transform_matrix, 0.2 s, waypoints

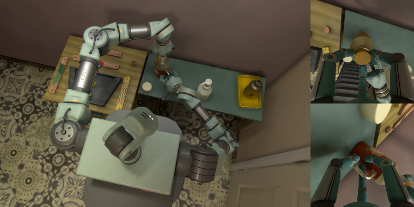R 507 -29 61, 60 52 -60, 50 34 80, 16, tips 0 -16 147, 13 8 147, -14 8 147. L 559 3 181, 1 0 -100, 68 -74 1, 44, tips 0 30 145, 26 -15 146, -26 -15 145. Base. Camera -32 -98 1238, 30 8 -95, 20 -98 -1
right matrix: -0.621 0.499 0.604 0.507 0.782 0.341 0.522 -0.029 0.054 0.797 -0.602 0.061; gripper: 0.016; thumb: 0.000 -0.016 0.147; index: 0.013 0.008 0.147; middle: -0.014 0.008 0.147
left matrix: 0.735 0.678 0.012 0.559 0.678 -0.735 -0.002 0.003 0.008 0.010 -1.000 0.181; gripper: 0.044; thumb: 0.000 0.030 0.145; index: 0.026 -0.015 0.146; middle: -0.026 -0.015 0.145
base: 0.000 0.000 0.000

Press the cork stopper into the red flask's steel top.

right index: 0.014 0.008 0.147
left matrix: 0.735 0.677 0.013 0.560 0.678 -0.736 -0.002 0.003 0.008 0.010 -1.000 0.188; gripper: 0.073; thumb: 0.000 0.046 0.146; index: 0.038 -0.022 0.147; middle: -0.038 -0.022 0.146
